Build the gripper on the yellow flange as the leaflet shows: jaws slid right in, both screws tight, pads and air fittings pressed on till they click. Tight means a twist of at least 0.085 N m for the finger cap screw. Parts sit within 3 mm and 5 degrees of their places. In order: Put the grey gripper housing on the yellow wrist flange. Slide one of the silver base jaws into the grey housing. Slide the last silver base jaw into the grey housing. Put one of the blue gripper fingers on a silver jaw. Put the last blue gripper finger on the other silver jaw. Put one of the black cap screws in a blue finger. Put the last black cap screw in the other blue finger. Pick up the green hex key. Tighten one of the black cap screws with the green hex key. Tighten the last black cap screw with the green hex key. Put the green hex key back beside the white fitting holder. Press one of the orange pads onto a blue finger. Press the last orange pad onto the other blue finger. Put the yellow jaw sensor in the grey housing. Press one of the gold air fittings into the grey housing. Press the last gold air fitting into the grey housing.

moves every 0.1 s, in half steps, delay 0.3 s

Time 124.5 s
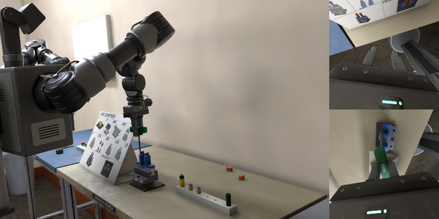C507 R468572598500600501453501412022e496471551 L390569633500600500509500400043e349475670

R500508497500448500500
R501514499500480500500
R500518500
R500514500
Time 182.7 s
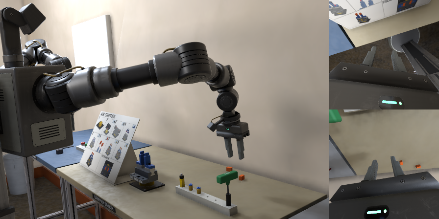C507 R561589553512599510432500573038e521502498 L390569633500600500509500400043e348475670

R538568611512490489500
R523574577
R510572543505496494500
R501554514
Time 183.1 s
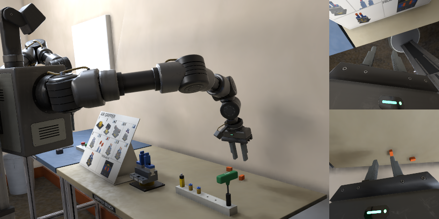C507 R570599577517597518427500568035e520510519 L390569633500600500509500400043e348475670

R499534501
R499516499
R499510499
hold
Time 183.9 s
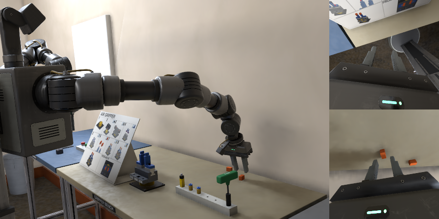C507 R572614588520595523425500566035e518523531 L390569633500600500509500400043e348475670

R499534499
R500534500
R500526500
R500516500501500499466
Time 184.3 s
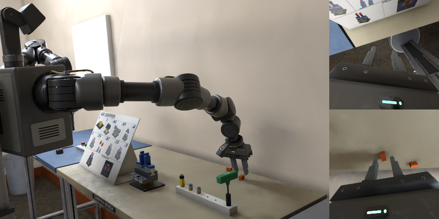C507 R572617588520595523425500566035e518524531 L390569633500600500509500400043e348475670

hold
hold
R500498500500500500500
hold
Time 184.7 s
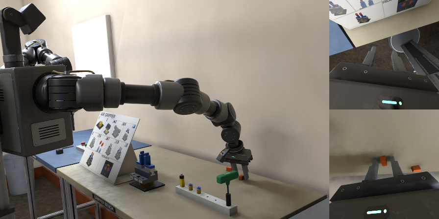C507 R572622588520595523424500566035e517528533 L390569633500600500509500400043e348475670

hold
R497496500
R486484501
R467466501500502500500
R431446503500506500500
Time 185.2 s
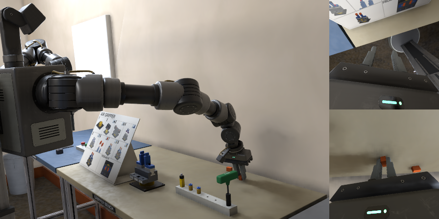C507 R572622588520595523424500566014e517528532 L390569633500600500509500400043e348475670

R397434505500508500500
R371430506499508501500e512438447
R361430506499510501500e506444466 Le501500499
R357434507499510501500e502452483
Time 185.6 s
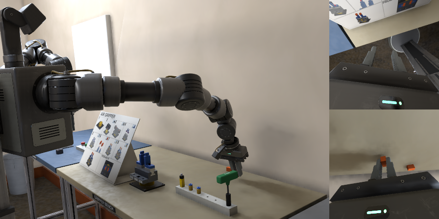C507 R566616588521595523426500567013e519522527 L390569633500600500509500400043e348475670

R356438506499510501500e497456503
R356440506500510503500
R356442506499510501500
R353438509499510501500
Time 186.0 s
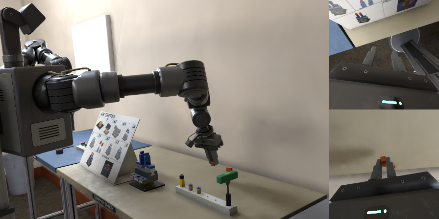C507 R541603589523595522430501571013e521512518 L390569633500600500509500400043e348475670

R352440508499510501500e471428578
R353442509499510501500e452404599
R355442507496510502500e437396610
R353442509496510502500e416390616
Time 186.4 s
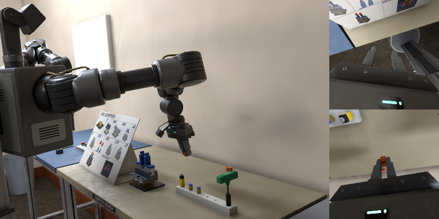C507 R514592590524595521434500576013e519504524 L390569633500600500509500400043e348475670

R362450508499510501500e406402609
R394484511499508501500
R433520513
R469538510
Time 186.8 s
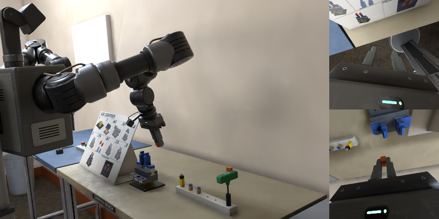C507 R487581592525595519439500579013e509486542 L390569633500600500509500400043e348475670

R490532505
R497520500
R496512499
hold
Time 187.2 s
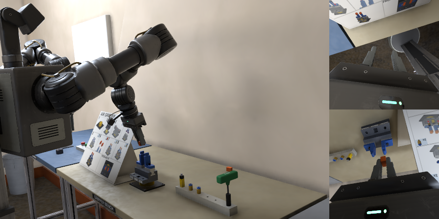C507 R472581594525595518442500582013e498481557 L389569633500600500509500400043e348475670

hold
hold
hold
hold
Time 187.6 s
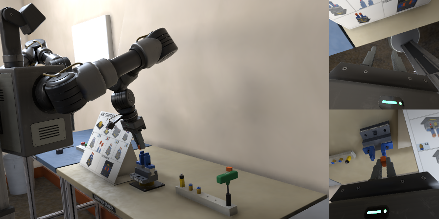C507 R472584594525595518442500582013e498484558 L390569633500600500509500400043e348475670

hold
R500500500
R501504501
R503508503500498500500
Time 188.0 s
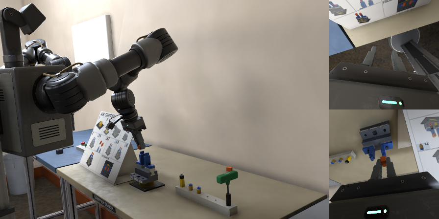C507 R472584594525595518442500582013e498484558 L390569633500600500509500400043e348475670

R501512501
R500512500
R499512499
R500510500
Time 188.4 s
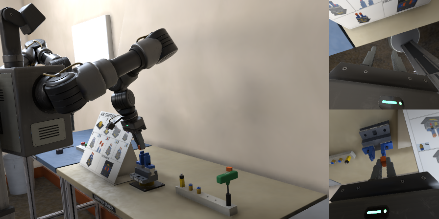C507 R472585594525595518442500581013e498484558 L390569633500600500509500400043e348475670

R500510500
R500510500
R500512500
R500512500
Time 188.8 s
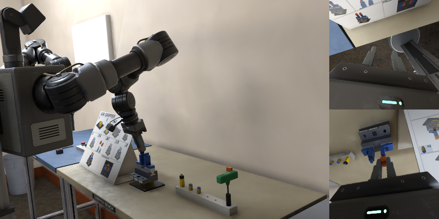C507 R472587594525595518441500581013e499486559 L390569633500600500509500400043e348475670

R500512500
R500510500
hold
hold
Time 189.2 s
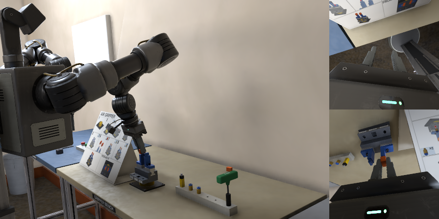C507 R472589595525595518441500581013e499488560 L390569633500600500509500400043e348475670

hold
R500506500
R500502500499500501515
R500502500499500501510
hold
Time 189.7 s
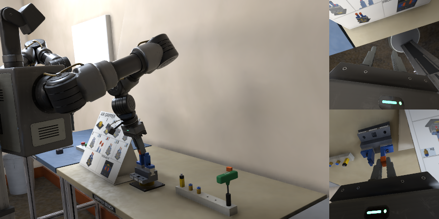C507 R472589594525595518441500581013e499489560 L390569633500600500509500400043e348475670

hold
hold
hold
hold
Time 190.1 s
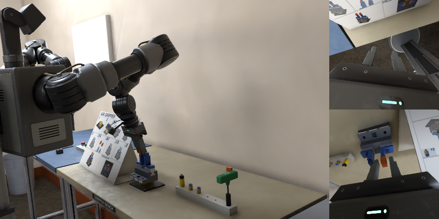C507 R472590595525595518441500581024e499489560 L390569633500600500509500400043e348475670

R500494500
R500486500
R500476500
R501468499500502500510
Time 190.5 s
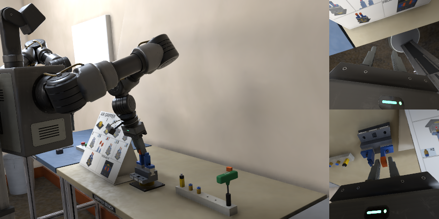C507 R472590595525595518441500581023e499489560 L390569633500600500509500400043e348475670

R514458494499508501500
R528458490497520503508
R556480494494548510500e522486460
R578510502493574517500e529512464
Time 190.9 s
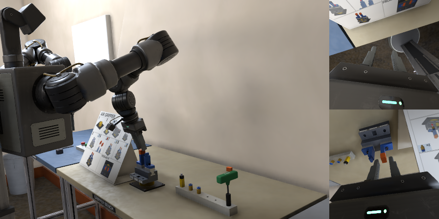C507 R472585594525595518442500582033e499486559 L390569633500600500509500400043e348475670

R593530510494590522500
R592536514497592524500
R590534516501594523500
R589532517504594522503
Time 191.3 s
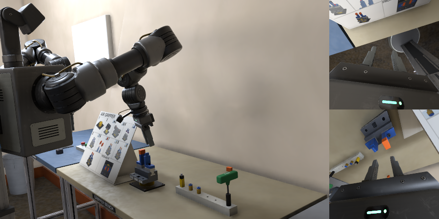C507 R483582594521598506473500596035e502483552 L390569633500600500509500400043e348475670

R588532519508594521500
R589532523511592521504e525548472
R591534524515594519500e524548470
R592532528518594516500
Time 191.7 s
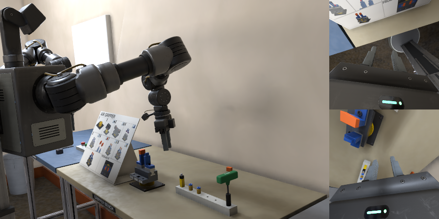C507 R500589597506600498534500594036e509492546 L390569633500600500509500400043e348475670

R594532527521594513500
R595532528522592509500
R597532530524592506505
R598534531524594503503
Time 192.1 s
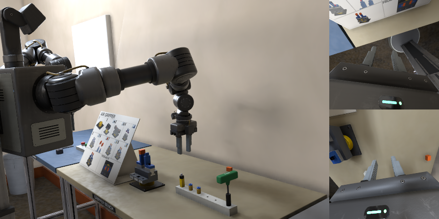C507 R517595602495600507582500557039e513502541 L390569633500600500509500400043e348475670

R601534531524594500500
R605534532524592494500
R608536532524592491500e494548513
R607536533522588487500
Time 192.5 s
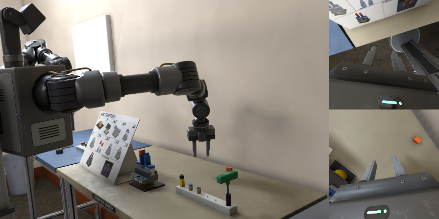C507 R536602607500597523600500499044e516513536 L390569633500600500509500400043e348475670

R594536530518574489500
R574532528512554489500
R545524521507530493505
R524514518
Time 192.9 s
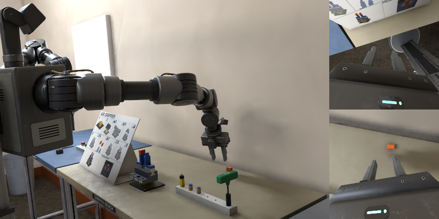C507 R556609613521593531582500443042e515522539 L390569633500600500509500400043e348475670

R509508511
R505504507
R502502504501498499497
hold
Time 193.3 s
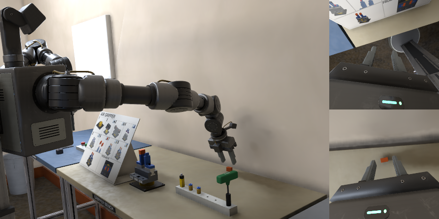C507 R565613616530591529570500429047e510529548 L390569633500600500509500400043e348475670

R499500501500500500500
hold
hold
hold
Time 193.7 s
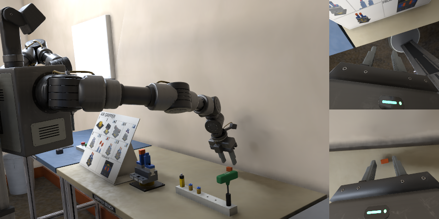C507 R565614617530590530571500429044e509530549 L390569633500600500509500400043e348475670

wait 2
R500512500
R500526500500498500500
R500538500
R499538501
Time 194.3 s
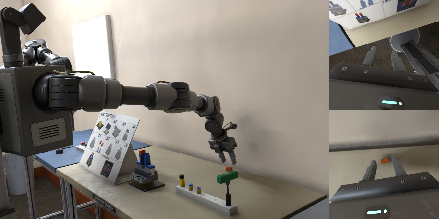C507 R565614617530591530570500429044e509530549 L390569633500600500509500400043e348475670

R500528500
R500516500500500500460
R500506500500500500460
R500502500500500500461
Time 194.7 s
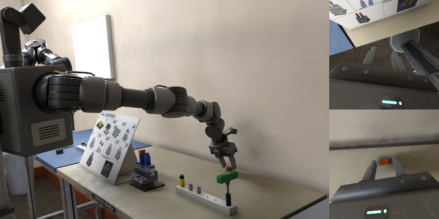C507 R565620617530591530571500430044e507534552 L390569633500600500509500400043e348475670

hold
R499498499
R490480494500496500500
R478460489500490500500
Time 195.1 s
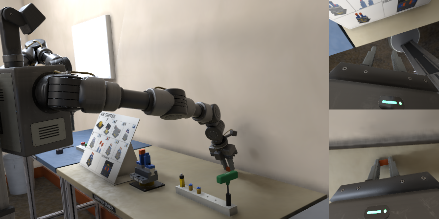C507 R565621617529591530571500430024e506536553 L390569633500600500509500400043e348475670

R450440477500476500500
R423434466500464500500e555462380
R401426455500452500500
R383424448500444500500
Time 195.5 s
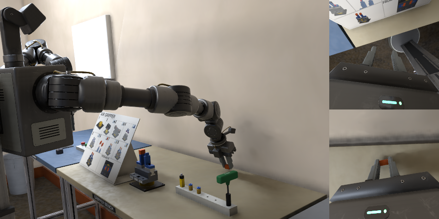C507 R563617616529591531574500433024e509533548 L390570633500600500509500400043e348475670

R371428444500438503500
R362434439500434503500
R360436438499434501500
R357440435499432501500e507464426
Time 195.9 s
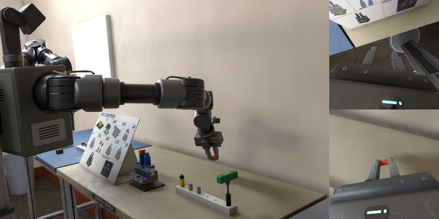C507 R544603607519590539591499458024e519525525 L390569633500600500509500400043e348475670

R355442438497432503500e505462443
R355446438497432503500
R351448442497432503500
R349454447499432501500
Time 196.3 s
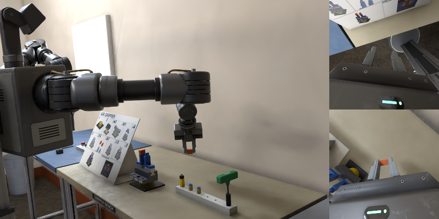C507 R518591596502590543600498500024e522519507 L390569633500600500509500400043e348475670

R366470464499440501500
R389492487499454501500
R425508506497472503500
R460516515
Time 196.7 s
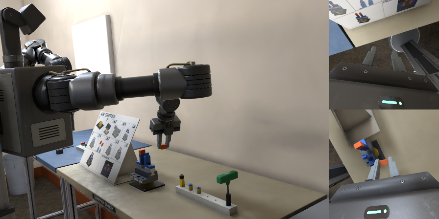C507 R490582585484591539591499541024e522514501 L390569633500600500509500400043e348475670

R484512515e503500521
R494510510
hold
hold
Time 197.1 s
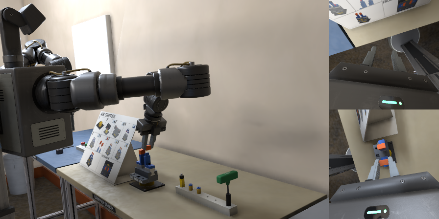C507 R478583586477591535583500556024e522514507 L390569633500600500509500400043e348475670

R499500501
hold
hold
hold
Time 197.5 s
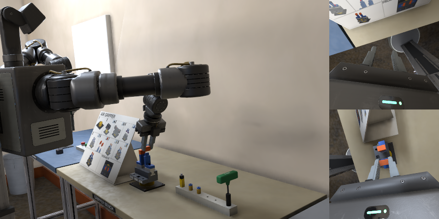C507 R477584587476591535583500556024e522514509 L390569633500600500509500400043e349475670

R500500500500498500500
R497500500500494500500
R496500502500492500500
R497504500
R499510501
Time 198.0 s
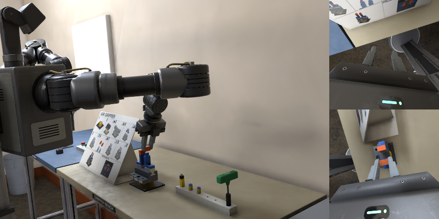C507 R477584587476591535583500556024e522514509 L390569633500600500509500400043e349475670

R500514500
R500512500
R501512499
R500512500
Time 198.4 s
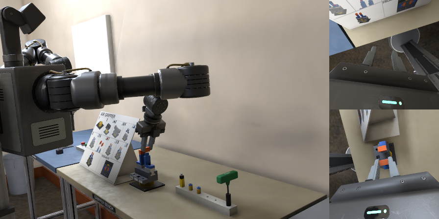C507 R476585587475591534581500559024e522514510 L390569633500600500509500400043e349475670

R500514500
R500512500
R500512500
R500510500
